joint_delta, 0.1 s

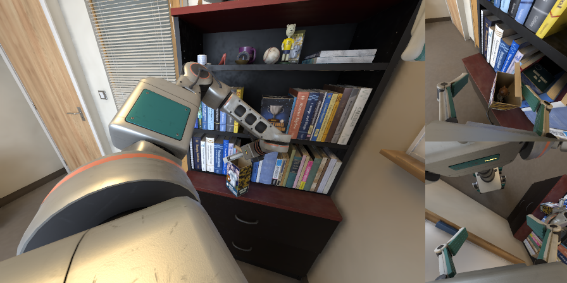R joints 154 -4 -97 57 -89 147 -170, 340 46 1413, 0 0 -100, 0 100 0, 144. L joints -45 137 26 110 -137 113 106, 500 561 1015, -2 76 -65, 100 2 0, 134. Torso joints 286. Camera 93 80 1404, 44 78 -44, 87 -49 0

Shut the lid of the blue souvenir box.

R500499500499500501499501 L527470468553478504522500
